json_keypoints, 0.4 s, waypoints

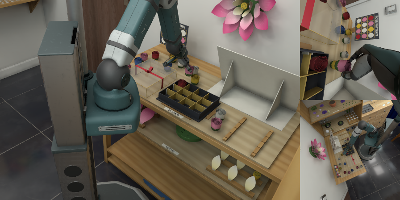R 464 410 135, 59 -5 -81, 9 100 1, 24, tips 15 19 124, 15 74 125, 6 43 69. Base. Camera 38 -822 859, 15 79 -59, 99 -15 5
{"arm": {"points": [394.0, 415.9, 231.9, 462.2, 388.4, 134.5, 466.4, 432.5, 135.1], "thumb": [15.3, 19.1, 124.3], "index": [15.1, 73.6, 125.1], "middle": [6.1, 43.2, 68.8]}, "base": [0.0, 0.0, 0.000]}

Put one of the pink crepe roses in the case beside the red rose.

{"arm": {"points": [395.2, 355.6, 210.2, 461.8, 329.3, 112.8, 467.0, 358.2, 113.0], "thumb": [15.1, 21.6, 123.4], "index": [15.3, 70.5, 124.7], "middle": [6.1, 43.2, 68.7]}}
